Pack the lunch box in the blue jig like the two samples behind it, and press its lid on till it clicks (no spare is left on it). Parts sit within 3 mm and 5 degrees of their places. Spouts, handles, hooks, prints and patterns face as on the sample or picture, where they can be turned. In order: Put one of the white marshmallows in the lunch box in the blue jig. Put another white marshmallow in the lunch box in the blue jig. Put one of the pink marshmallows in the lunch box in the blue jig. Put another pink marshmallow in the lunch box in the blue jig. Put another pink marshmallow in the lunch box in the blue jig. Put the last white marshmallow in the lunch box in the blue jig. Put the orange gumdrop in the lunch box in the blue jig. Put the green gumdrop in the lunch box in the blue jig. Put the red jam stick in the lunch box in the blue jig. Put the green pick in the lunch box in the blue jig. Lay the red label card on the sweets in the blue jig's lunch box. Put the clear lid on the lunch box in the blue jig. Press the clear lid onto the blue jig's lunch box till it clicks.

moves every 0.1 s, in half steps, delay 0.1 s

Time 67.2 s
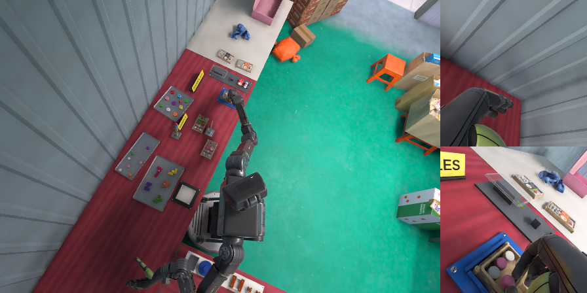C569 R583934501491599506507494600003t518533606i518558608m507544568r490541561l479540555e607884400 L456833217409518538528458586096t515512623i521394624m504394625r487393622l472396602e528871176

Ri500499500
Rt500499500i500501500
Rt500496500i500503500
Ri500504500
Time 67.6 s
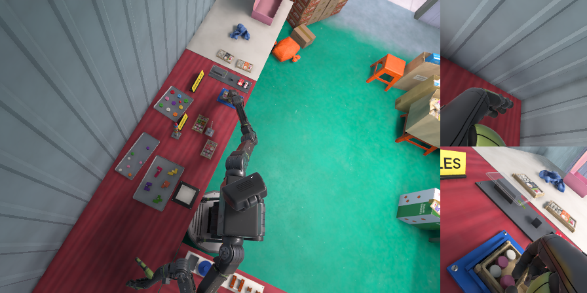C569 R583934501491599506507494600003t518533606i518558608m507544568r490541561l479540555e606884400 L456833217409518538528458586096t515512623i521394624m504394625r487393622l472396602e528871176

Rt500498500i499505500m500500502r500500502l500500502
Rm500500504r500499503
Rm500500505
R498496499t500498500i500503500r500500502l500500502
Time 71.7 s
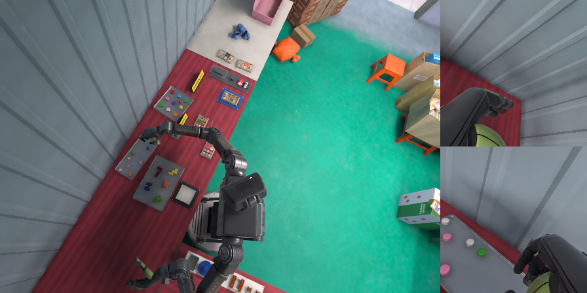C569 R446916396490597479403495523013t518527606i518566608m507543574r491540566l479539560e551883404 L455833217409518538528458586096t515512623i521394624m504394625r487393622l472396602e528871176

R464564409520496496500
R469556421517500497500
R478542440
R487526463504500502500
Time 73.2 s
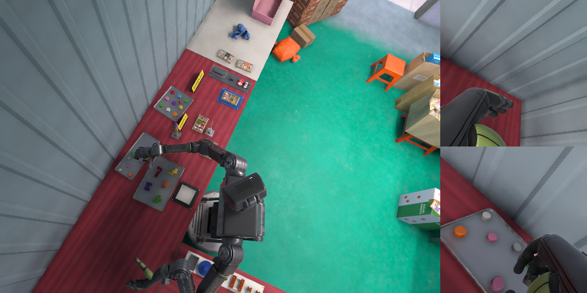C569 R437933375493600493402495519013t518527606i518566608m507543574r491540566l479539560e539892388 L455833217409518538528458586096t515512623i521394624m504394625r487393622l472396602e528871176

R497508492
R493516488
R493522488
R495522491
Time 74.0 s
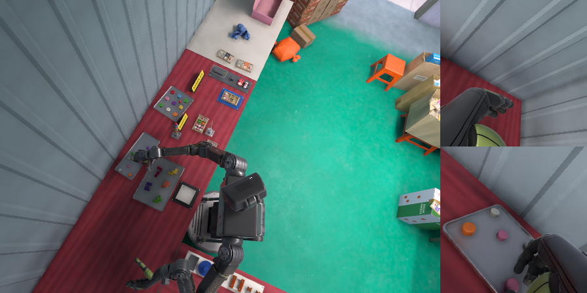C569 R435939373493599493402495519011t518528606i518565608m507543574r491540566l479539560e538894385 L455833217409518538528458586096t515512623i521394624m504394625r487393622l472396602e528871176

Ri500495500
Rt500498500i500499499
Rt500499500i500498499m500500497r500500498l500500498
Rt500501500i500497499r500500497
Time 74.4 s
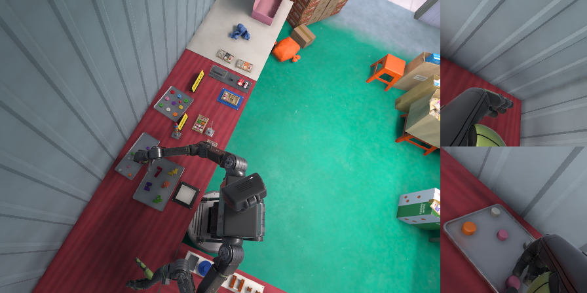C569 R435939372493599493402494519006t517531606i518561608m507543574r491540566l479539560e538894385 L455833217409518538528458586096t515512623i521394624m504394625r487393622l472396602e528871176

Rm500500497l500500497
Rm500500497r499500498
Rr499501498l500500498
R504496502m500500498l500501498
R505480504
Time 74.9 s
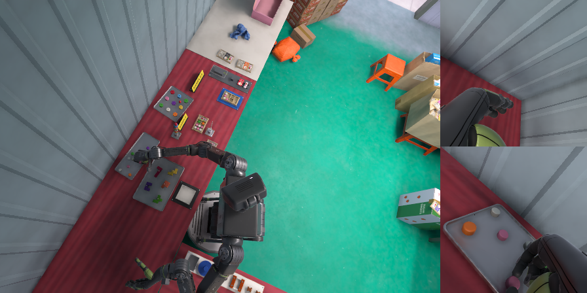C569 R435940372493599493402494519005t517532606i518560608m507544570r490540562l479539556e538894385 L455833217409518538528458586096t515512623i521394624m504394625r487393622l472396602e528871176

R508458515498500499500t501502499i501497499m500500499
R517438539496500500500r500500499
R527426564492500503500
R536420586485502504500t500502499
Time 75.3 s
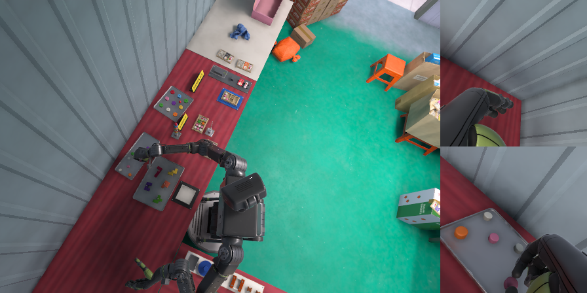C569 R437932376493599491402495519004t518532606i519559608m507544569r490541561l478540555e539892389 L455833217409518538528458586096t515512623i521394624m504394625r487393622l472396602e528871176

R542418598478508505500i500497499
R542420602478514505500
R544424603478518505500
R548430603480520506500
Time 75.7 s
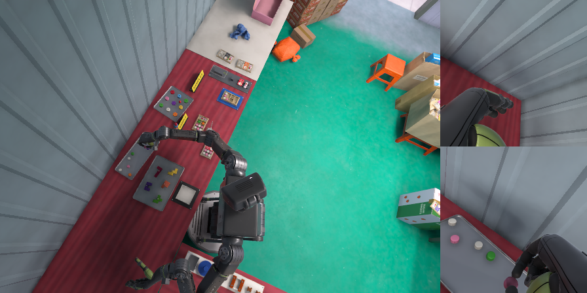C569 R445915396489597479404494526004t518533606i518559608m507544568r490541560l478540555e548885402 L455833217409518538529458586096t515512623i521394624m504394625r487393622l472396602e528871176

R554432606481524507500
R560440606483528507500
R564450606483530507500
R571460607486532506500
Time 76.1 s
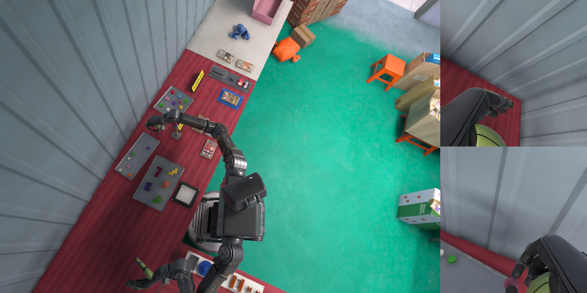C569 R454902415481593469409495541004t518533606i518559608m507544568r490541560l478540555e560878411 L455833217409518538528458586096t515512623i521394624m504394625r487393622l472396602e528871176

R576472605490532506500
R582484602493532505500
R587494601493534505500
R590498599496536505500
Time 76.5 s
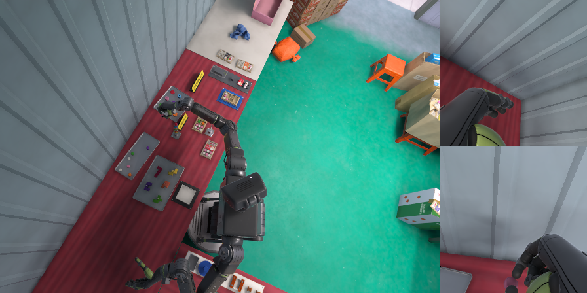C569 R471894441466588467423495564004t518533606i518559608m507544568r490541560l478540555e574875414 L455833217409518538529458586096t515512623i521394624m504394625r487393622l472396602e528871176

R593500598499538502500
R594502590500538500500
R600508583501536498500
R608522572503536495500
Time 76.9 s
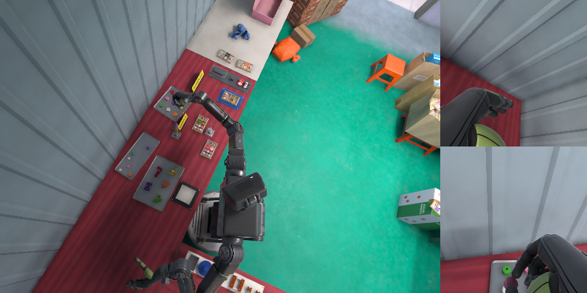C569 R490894463456586475444495582003t518533606i518559608m507544568r490541560l478540555e584878412 L455833217409518538528458586096t515512623i521394624m504394625r487393622l472396602e528871176

R614532559503536493500
R615540551503536490500
R616546549503536488500
R616548549505534485500
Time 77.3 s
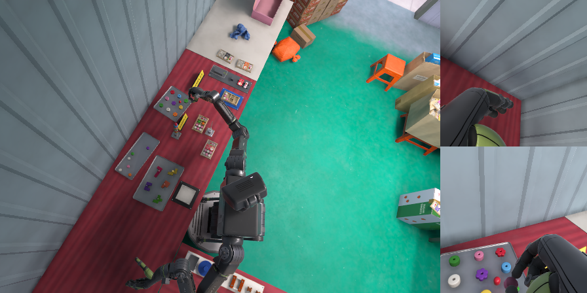C569 R514900478455588489467495594003t518533606i518559608m507544568r490541560l478540555e594883407 L455833217409518538528458586096t515512623i521394624m504394625r487393622l472396602e528871176

R615548546504532482500
R613548546502530481500
R613550546501528480500
R615550546501524479500
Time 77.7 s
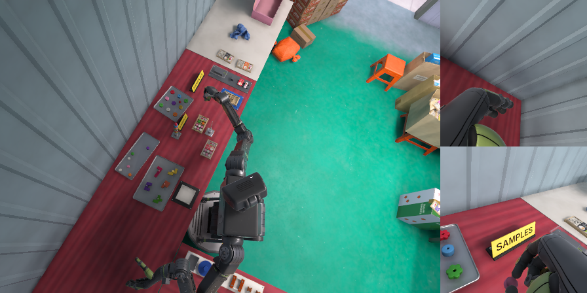C569 R536909487462593500487495599003t518533606i518559608m507544568r490541560l478540555e601885402 L456833217409518538528458586096t515512623i521394624m504394625r487393622l472396602e528871176

R615548546502522477500
R613546547501516476500
R610546548501512476500e508472520
R598544545499506479500
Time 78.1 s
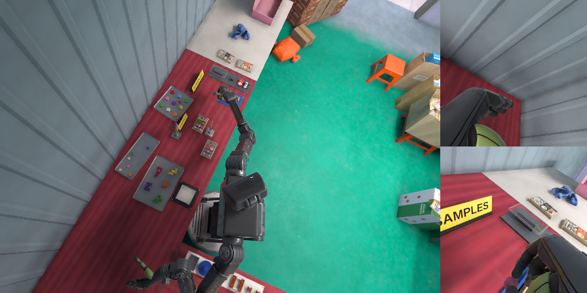C569 R562920498477597506504495600003t518533606i518559608m507544568r490541560l478540555e604883402 L456833217409518538529458586096t515512623i521394624m504394625r487393622l472396602e528871176

R586540539499502484500
R560530531501500489500
R536520522
R514510511
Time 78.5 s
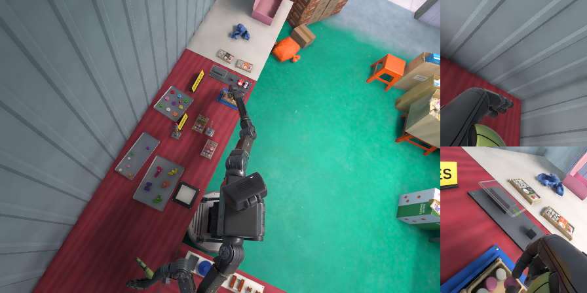C569 R584930508491600505507496600003t518533606i518559608m507544568r490541560l478540555e602877407 L456833217409518538529458586096t515512623i521394624m504394625r487393622l472396602e528871176

hold
hold
hold
hold
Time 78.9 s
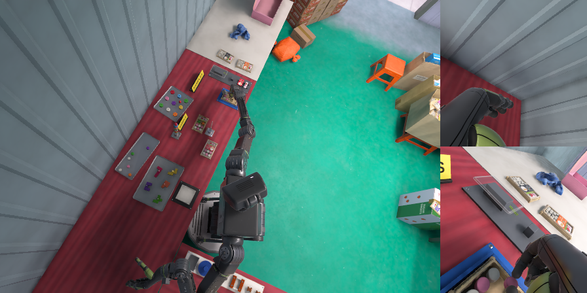C569 R586932510492600505507495600003t518533606i518559608m507544568r490541560l478540555e601876408 L456833217409518538528458586096t515512623i521394624m504394625r487393622l472396602e528871176

hold
R497496496
R495496496
hold
hold
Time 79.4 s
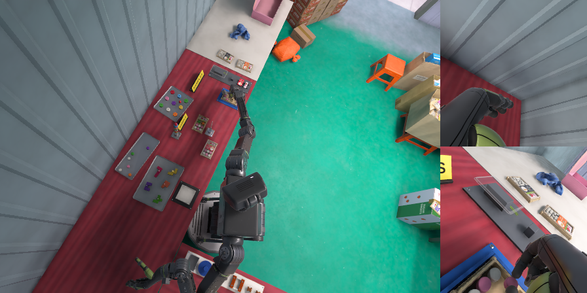C569 R586932510492600506507495600003t518533606i518559608m507544568r490541560l478540555e601876408 L456833217409518538528458586096t515512623i521394624m504394625r487393622l472396602e528871176

hold
R500502500
R499506502
R499508502
R498506499
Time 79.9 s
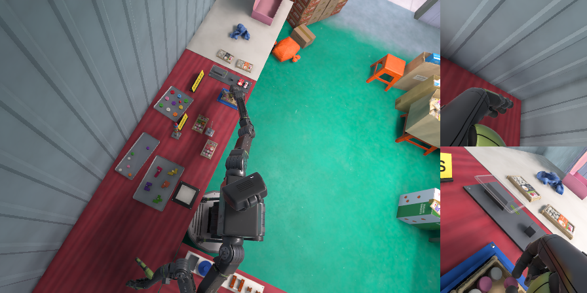C569 R586933510492600505507495600003t518533606i518559608m507544568r490541560l478540555e600876409 L456833217409518538528458586096t515512623i521394624m504394625r487393622l472396602e528871176

R499504497
R499504497t499501499i500498499
Rt500501500i500499500
Rt500499500i500501500
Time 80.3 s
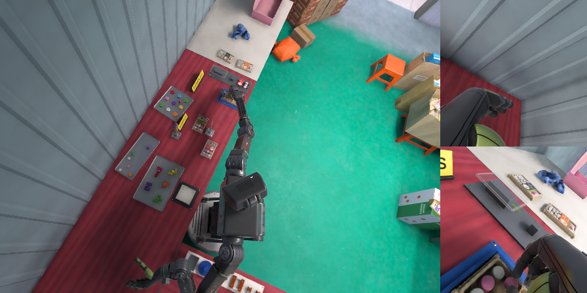C569 R586935510492600505507495600003t518533606i518559608m507544568r490541560l478540555e599876409 L456833217409518538528458586096t515512623i521394624m504394625r487393622l472396602e528871176

R501496498t501496500i500503500
Ri499504500
Rt500498500i499504500m500500502r500500502l500500502
Rm500500504
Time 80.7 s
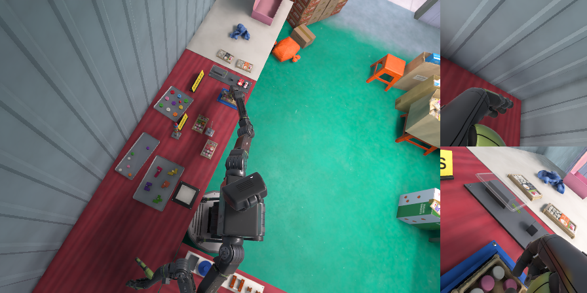C569 R586935510492600505507495600009t518529606i518562608m507544568r490541560l478540555e599876409 L456833217409518538528458586096t515512623i521394624m504394625r487393622l472396602e528871176

Rm500500505r500501503
Rt499498500i500503499r500500502l500500502
R499490497r500500502
R499484497i500502500r500500502
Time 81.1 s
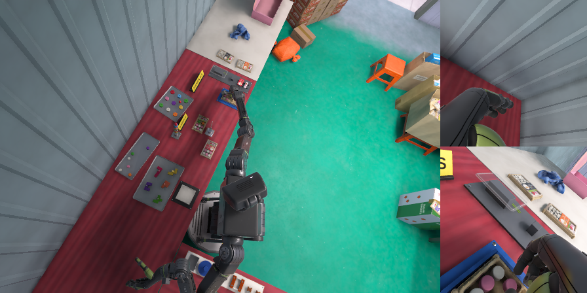C569 R586935510492600505507495600011t517529606i518565608m507543573r490541564l478540558e599876409 L456833217409518538528458586096t515512623i521394624m504394625r487393622l472396602e528871176

Rr500500502
Rm499500501l501499501
R500496500r500499501
hold
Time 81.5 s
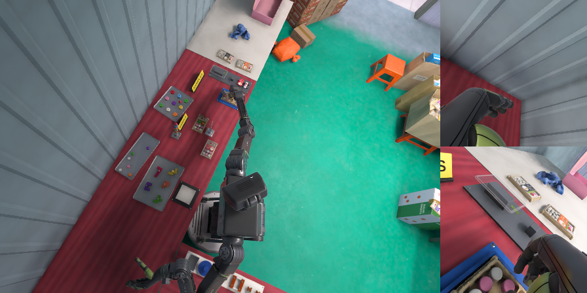C569 R586933510492600505507495600013t517528606i517567608m506543574r490541566l478540559e600876409 L456833217409518538528458586096t515512623i521394624m504394625r487393622l472396602e528871176

R496494498
R486484491
R471472482
R447462468500500504500
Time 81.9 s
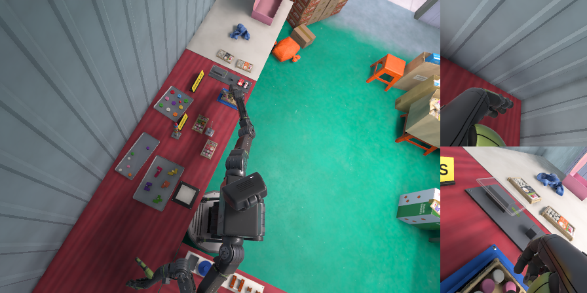C569 R584931509492600506507495600013t517528606i518567608m506543574r490540566l479539559e601876408 L456833217409518538528458586096t515512623i521394624m504394625r487393622l472396602e528871176

R425456457500500509500
R407448449499496515500
R396446444501490521500
R392448439499484524500
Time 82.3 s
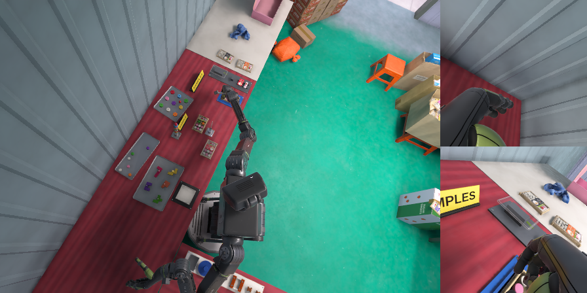C569 R569923502486599506506495600013t517528606i518567608m506543574r490540566l479539559e604881404 L456833217409518538528458586096t515512623i521394624m504394625r487393622l472396602e528871176

R392450439498478523500e498514490
R391448441498474523500e495508497
R391448441499472521500
R391448441497470521500
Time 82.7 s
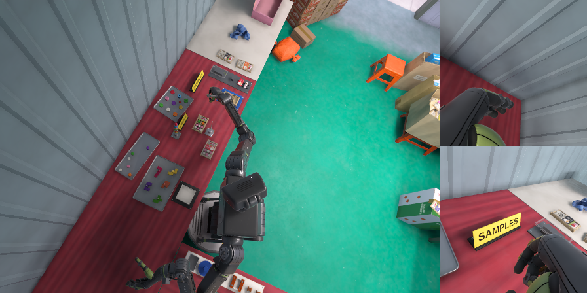C569 R543911487467594502491495599013t517528606i518567608m506543574r490540566l479539559e603885401 L456833217409518538528458586096t515512623i521394624m504394625r487393622l472396602e527871176

R391448441496468518500
R392450439497466516500
R392452439496466513500
R393456437495464511500
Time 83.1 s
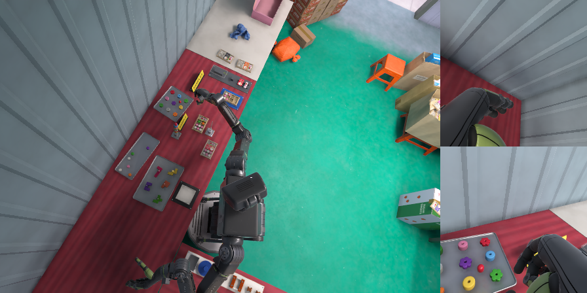C569 R518901474457590490468495595013t517528606i518567608m506543574r490540566l479539559e598885403 L455833217409518538528458586096t515512623i521394624m504394625r487393622l472396602e527871177

R393460437497464507500e461476530
R392472428497464505500e460476527
R393486422497462505500e458480522
R398494418500462504500
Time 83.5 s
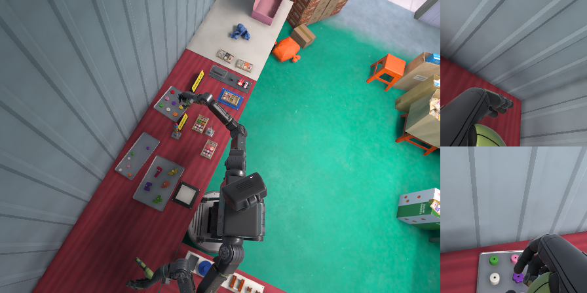C569 R495894459457587476444495583013t517528606i518567608m506543574r490540566l479539559e589881409 L455833217409518538528458586096t515512623i521394624m504394625r487393622l472396602e527871176

R400496417502464501500
R401496415504464497500
R400498412504466495500
R404506414506468496500
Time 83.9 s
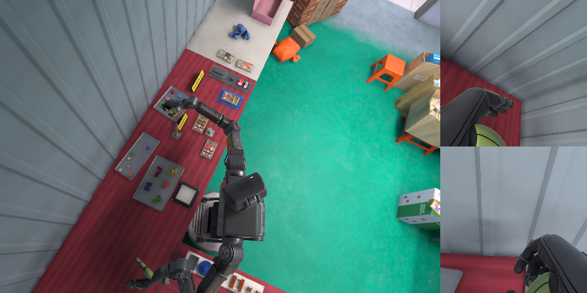C569 R475894443465588467425495566013t517528606i518567608m506543574r490540566l479539559e577876414 L455833217409518538528458586096t515512623i521394624m504394625r487393622l472396602e528871176

R405516412511468496500
R409528412513468495500
R413538409513470495500
R415546408516474494500
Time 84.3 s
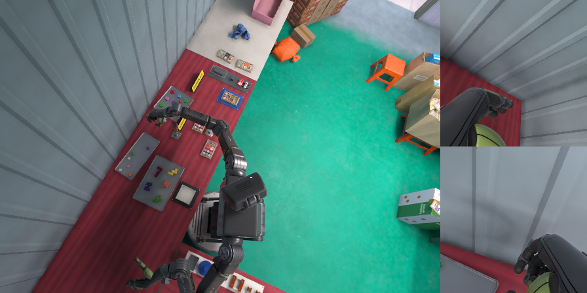C569 R453899422479592466410495543013t517528606i518567608m506543574r490540566l479539559e560874413 L455833217409518538528458586096t515512623i521394624m504394625r487393622l472396602e527871176

R419552410518476495500
R423560412520478494500
R426564414522482495500
R430568415522486495500
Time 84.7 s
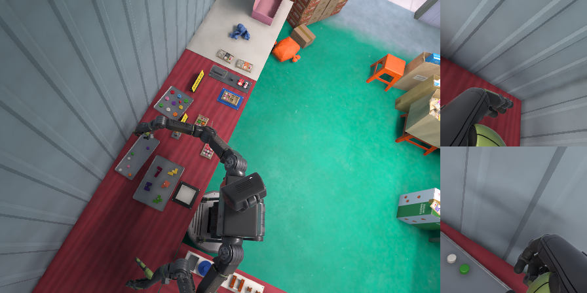C569 R436912403489596476404495526013t517528606i518567608m506543574r490540566l479539559e541879403 L455833217409518538528458586096t515512623i521394624m504394625r487393622l472396602e528871176

R433570417521492497500
R441564425519498498500
R451554436516502499500
R463540451
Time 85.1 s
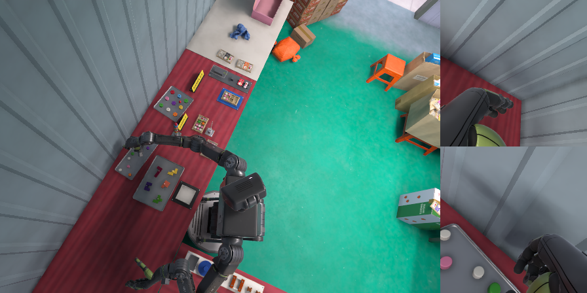C569 R422927387493599490402495520013t517528606i518567608m506543574r490540566l479539559e526882389 L455833217409518538528458586096t515512623i521394624m504394625r487393622l472396602e528871176

R477526469
R491512487502500501500
R499504497
hold
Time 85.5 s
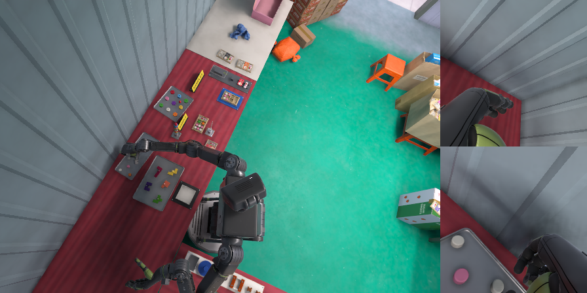C569 R417933381493600493402495520013t517528606i518567608m506543574r490540566l479539559e520882381 L455833217409518538528458586096t515512623i521394624m504394625r487393622l472396602e528871176

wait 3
R504498502
R505498503
hold
hold
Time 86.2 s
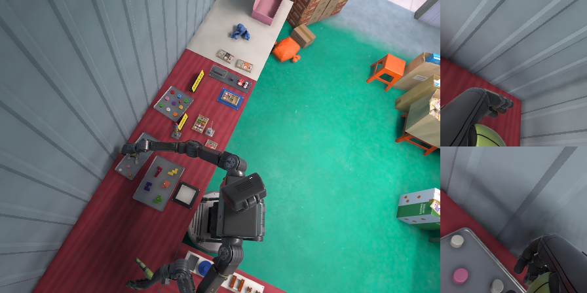C569 R417933381493600493402495520013t517528606i518567608m506543574r490540566l479539559e520882381 L455833217409518538528458586096t515512623i521394624m504394625r487393622l472396602e528871176

hold
R501506494
R500516487
R498522486
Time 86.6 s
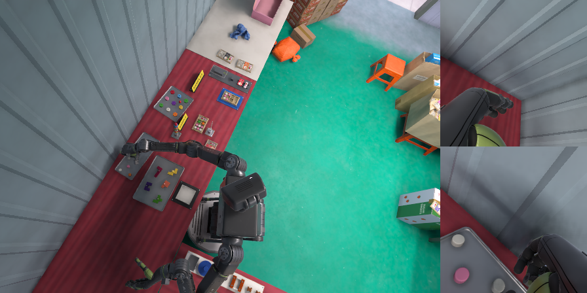C569 R417933381493600493402495520013t517528606i518567608m506543574r490540566l479539559e520882381 L455833217409518538528458586096t515512623i521394624m504394625r487393622l472396602e528871176

R498522490
R500520496
R501516498t500505500i500495500
R502508501
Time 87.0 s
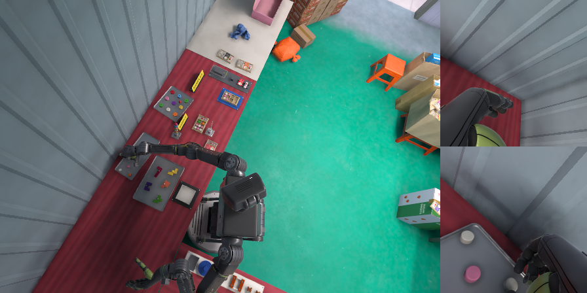C569 R417939379493600493402495520012t517528606i518566608m506543574r490540566l479539559e519883378 L455833217409518538528458586096t515512623i521394624m504394625r487393622l472396602e528871176

Ri500495500
Ri501494500
Rt500498500i500498499
Rt500499499i500498498m500500497r500500498l500500498
